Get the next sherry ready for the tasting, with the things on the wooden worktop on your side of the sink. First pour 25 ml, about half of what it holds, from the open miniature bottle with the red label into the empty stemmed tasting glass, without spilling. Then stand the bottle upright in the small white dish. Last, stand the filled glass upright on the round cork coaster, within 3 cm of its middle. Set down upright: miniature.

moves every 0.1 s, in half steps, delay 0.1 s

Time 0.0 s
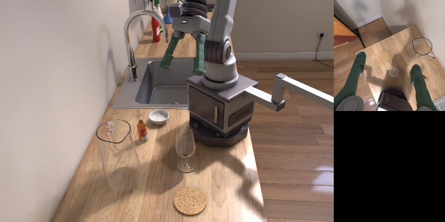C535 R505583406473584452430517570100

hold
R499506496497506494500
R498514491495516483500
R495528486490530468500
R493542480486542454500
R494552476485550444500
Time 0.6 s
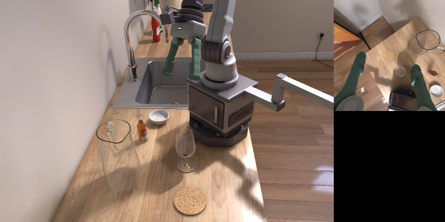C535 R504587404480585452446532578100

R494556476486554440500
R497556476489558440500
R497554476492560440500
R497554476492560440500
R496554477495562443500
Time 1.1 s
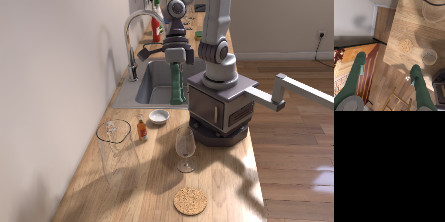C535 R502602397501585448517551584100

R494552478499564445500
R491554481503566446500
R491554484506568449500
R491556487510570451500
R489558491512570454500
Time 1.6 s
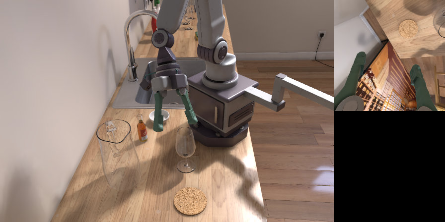C535 R500617393510583446582524552100

R489560497515572457500
R488560505518572460500
R490560509522572462500
R488560516523574466500
R486558523527576470500
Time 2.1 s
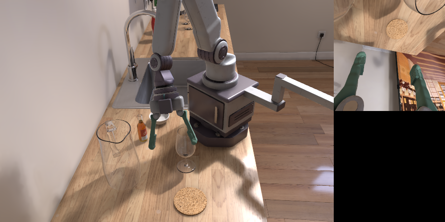C535 R498634394508588454598484488100

R484556533528576475500
R482552543531576480500
R475544560533576489500
R465534575537576496500
R461522588538572504500
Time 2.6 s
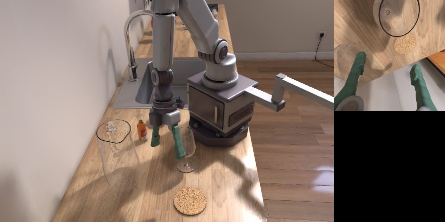C535 R493646404500597475566481428100

R457508592536568511500
R456500595535568515500
R458496591533572519500
R461494583530574524500
R465494569524576527500
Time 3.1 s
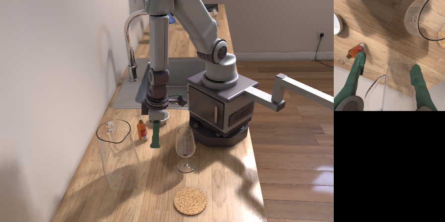C535 R482649428486598512506513401100

R470496554520578531500
R475500541514578533500
R480502531509576537500
R482504524506574540500
R485504519505564539500
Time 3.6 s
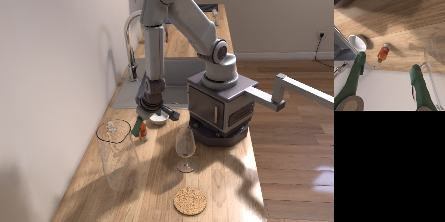C535 R475648442478588541436519426100

R489504512502550533500
R494504505500534524500
R497502503499516511500
hold
hold
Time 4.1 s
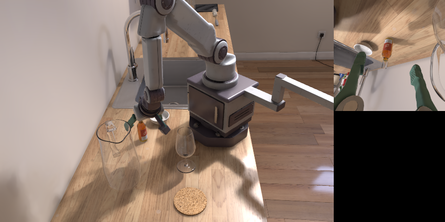C535 R473649446475581553410500457100

R500510506
R495524515
R491542529
R488554540
R488562543
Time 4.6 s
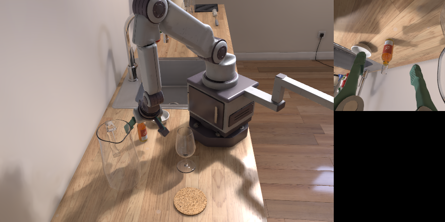C535 R471654449475581553410500457100

R488560540
R487548533500500500500
R489534523
R494522514
R497512508
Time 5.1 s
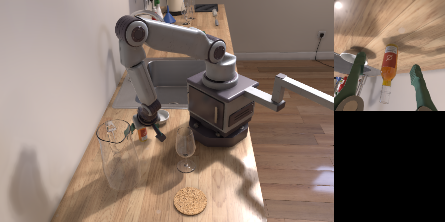C535 R468668458475581553410500457100

hold
hold
hold
R500500500500500500460
R500500500500500500460
R500500500500500500460
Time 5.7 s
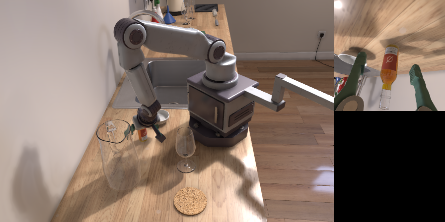C535 R468669459475581553410500457098

R500500500500500500460
R500500500500500500460
R500500500500500500479
hold
hold
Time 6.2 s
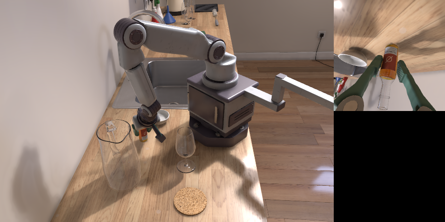C535 R468669460475581553410500457031

R500496500
R500490500
R502480496500504503500
R503468492498508504500
R510454478494514511500
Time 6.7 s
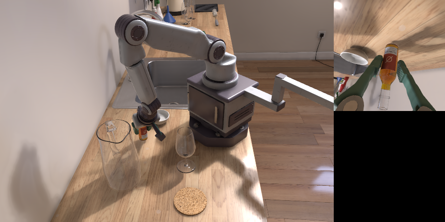C535 R468667459475581553409499458031

R518444460488522519500
R526440445483528526500
R532440437479530530500
R535442431476528533500
R537442427476524533500
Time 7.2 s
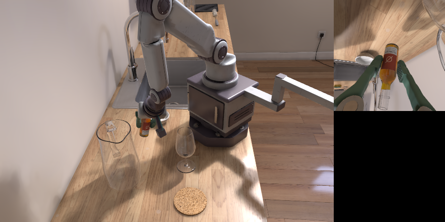C535 R474651446468582547405474481031

R537448421474524531500
R535458413472524528500
R531476408473520527500
R526500409477510526500
R525516424487500525500
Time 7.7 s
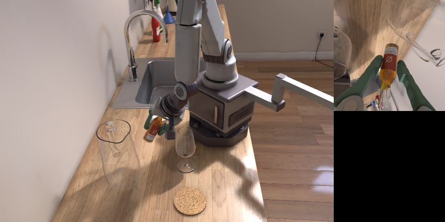C535 R483641423453581536416447509031

R523524445497490521500
R517522466505484517500
R511514482507486510500
R506508492505492506500
hold
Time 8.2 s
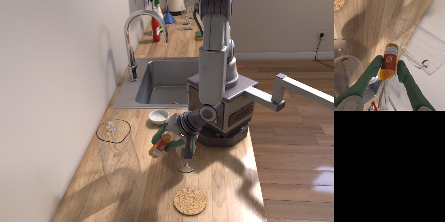C535 R488645412437572530425434502031

R501500499
hold
hold
hold
hold
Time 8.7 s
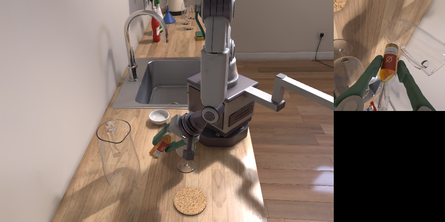C535 R488646412437571530425433501031

hold
hold
hold
hold
R500498503495500507500
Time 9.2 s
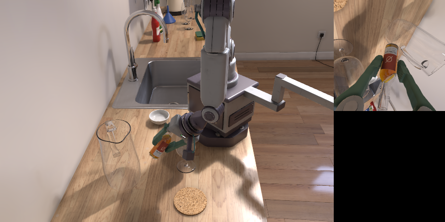C535 R488646412437571530425433501031

R500496503492500515500
R500494503487502525500
R501492504485502532500
R501490504483500534500
R497488503483500534500
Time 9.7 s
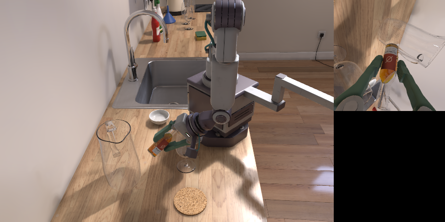C535 R488644413423560524441420508031

R494488500483502534500
R494488500483502534500
R496484498483500534500
R496480498483500534500
R497478500483502534500
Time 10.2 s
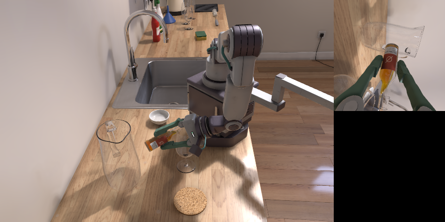C535 R487641413409538516466408521031

R500478500484502533500
R501484501489502523500
R501490501494500514500
hold
R500498500500500503500
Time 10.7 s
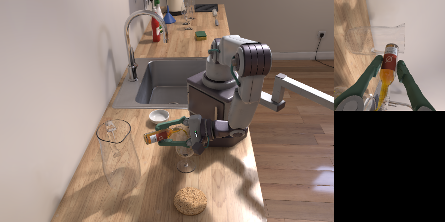C535 R487636413402516513489406533031

hold
hold
hold
hold
hold
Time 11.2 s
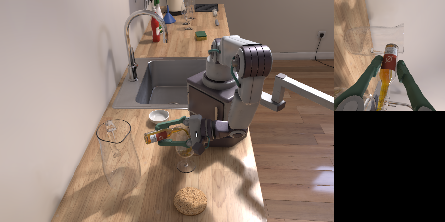C535 R487636413402515513490406533031

hold
hold
hold
hold
hold
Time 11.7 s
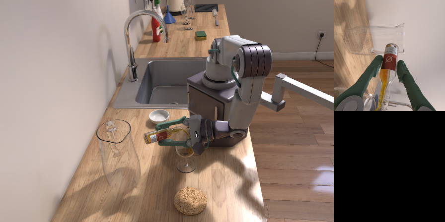C535 R487636413402515513490406533031

R500504500502500493500
R500510500508500485500
R499516499513500475500
R500520500516500470500
R503520500517498466500
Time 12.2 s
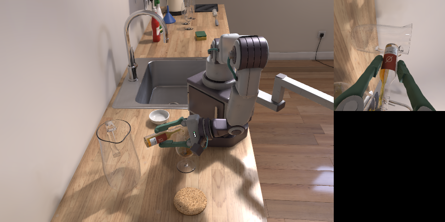C535 R486638413405527515477406527031

R504520502516498464500
R504516502516500464500
R504514502517500466500
R506512500517498466500
R503510500517498466500
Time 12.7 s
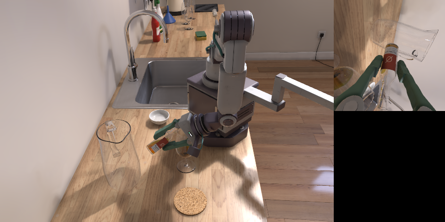C535 R487643413418554521448416512031

R500506500516500467500
R499504499514500471500
R499504499513500478500
R500504500509498484500
hold
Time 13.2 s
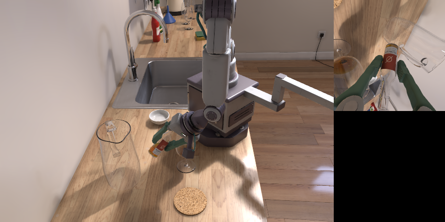C535 R488645413435570530427432502031

R500500500500500497500
hold
hold
hold
hold
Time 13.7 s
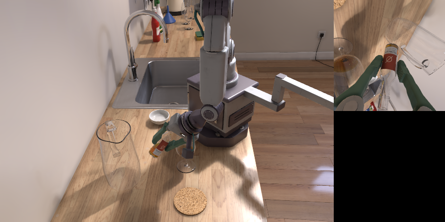C535 R488645413437572530425434502031

hold
hold
hold
hold
R497494505497504497500
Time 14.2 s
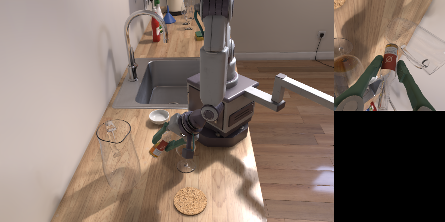C535 R488645413437571530425434501031

R491490514493510490500
R481484530491518481500
R475478550491522475500
R472484574499516472500
R474496591509508471500
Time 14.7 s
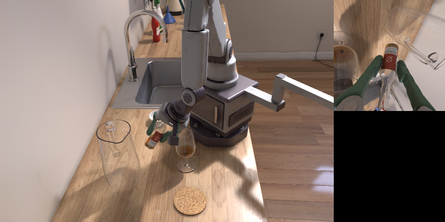C535 R484642420451581533418444514031

R479510599512506471500
R485524600512506471500
R490530600512508471500
R493532600513510470500
R499530600513510472500
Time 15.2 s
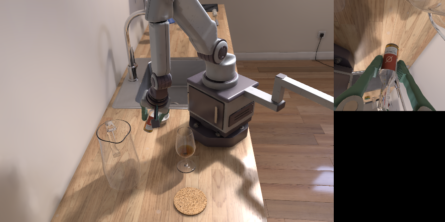C535 R479647448481588543406471518031

R503526599511510474500
R507522601511510477500
R508520602513508478500
R513518598511506479500
R512516588511504482500
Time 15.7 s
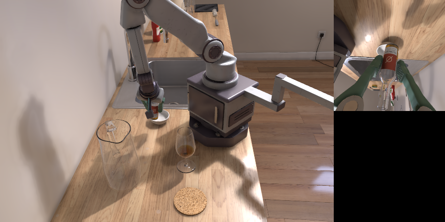C535 R481653475506585552404492525031

R510514569509502486500
R506514548506500492500
R503512527504500496500
R501510513
hold
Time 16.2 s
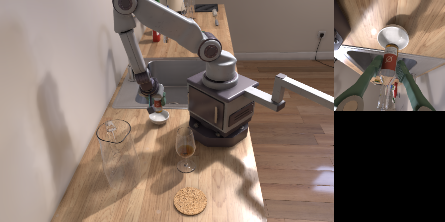C535 R484657489515581556404500527031

hold
hold
R501508499
R500520497
R500534497
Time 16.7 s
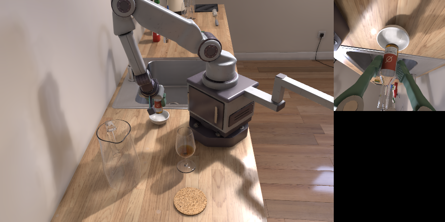C535 R484659489515581557404499527031

R502540496499500499500
R502536496
R499526499
R499514499
R500506500
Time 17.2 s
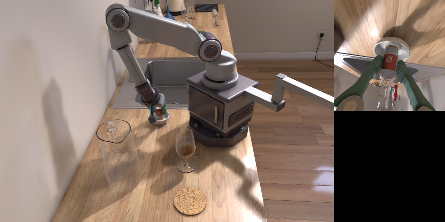C535 R484667489516581557404500527031

R500506500
hold
hold
R500506500500500500540
R500506500500500500540
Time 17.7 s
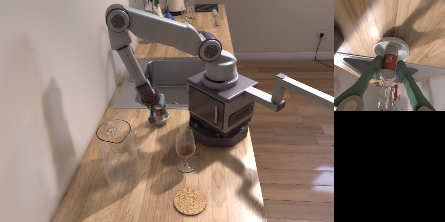C535 R484667489516581557404500527031

R500506500500500500540
R500502500500500500540
R500500500500500500540
hold
hold
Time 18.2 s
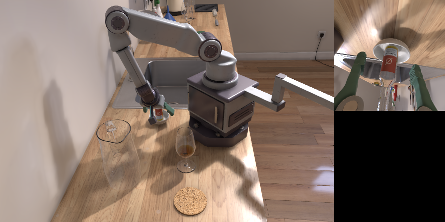C535 R484668489516581557404500527099

hold
R499494496
R498488489499500501500
R496480477498500504500
R493468466500500506500
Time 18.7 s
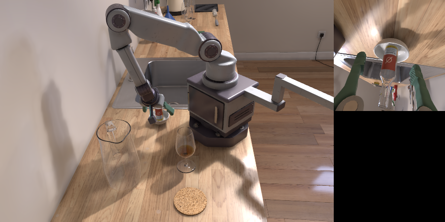C535 R483666487515581556404500527099

R493456450500500508500
R495446432497498511500
R501438414495494512500
R508434398494488511500
R520434391494478508500
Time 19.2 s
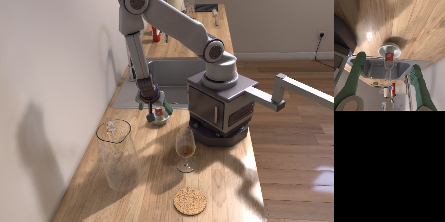C535 R482652469505583555403491524099

R533438387496468504500
R547442391500456500500
R561448394503444497500
R571456399506436497500
R575466404506430497500
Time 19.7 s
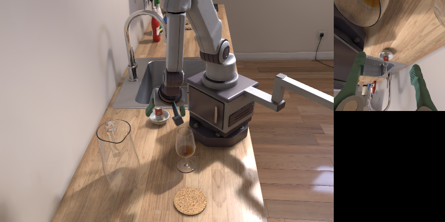C535 R494637440482584551402489485099

R577478409509426498500
R578490414510426496500
R575502422509432495500
R563512438507444493500
R548516454507458493500
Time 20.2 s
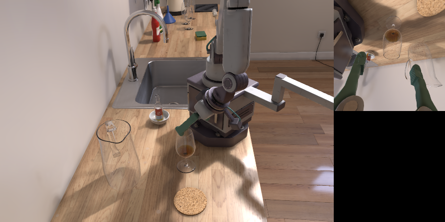C535 R512633419457582538427494432099

R530514471506474495500
R515510484504486496500
hold
R501502499
hold
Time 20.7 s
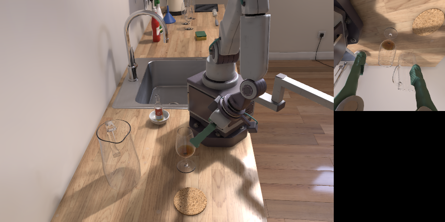C535 R520636412452582532444500417099

R500500500500498500500
hold
hold
R493512507
R482528513
